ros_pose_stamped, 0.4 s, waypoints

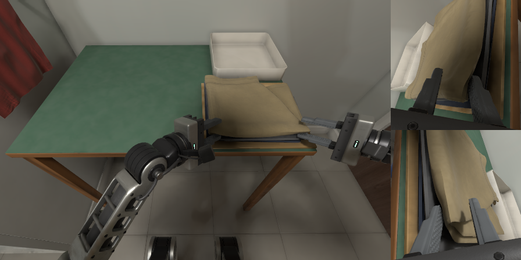R 403 -295 852, 60 72 -33, 47 1 88, 35. L 393 -53 858, 64 -69 -34, -48 -2 -88, 35. Base. Head 0 53. Camera 115 0 1220, 61 0 -79, 0 -100 0
right_pose: {position: {x: 0.4029, y: -0.2947, z: 0.8521}, orientation: {x: 0.413, y: 0.705, z: 0.569, w: 0.095}}
right_gripper: {position: 0.0347}
left_pose: {position: {x: 0.3931, y: -0.0535, z: 0.8581}, orientation: {x: -0.435, y: 0.693, z: -0.564, w: 0.106}}
left_gripper: {position: 0.0352}
base: {forward: 0.0000, left: 0.0000, turn_left: 0.000}
head: {pan: 0.000, tilt: 0.918}

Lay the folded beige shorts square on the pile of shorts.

right_pose: {position: {x: 0.3787, y: -0.3276, z: 0.8603}, orientation: {x: 0.412, y: 0.705, z: 0.570, w: 0.095}}
right_gripper: {position: 0.0377}
left_pose: {position: {x: 0.3668, y: -0.0224, z: 0.8665}, orientation: {x: -0.434, y: 0.693, z: -0.565, w: 0.108}}
left_gripper: {position: 0.0402}
base: {forward: 0.0002, left: 0.0000, turn_left: 0.000}
head: {pan: 0.002, tilt: 0.916}
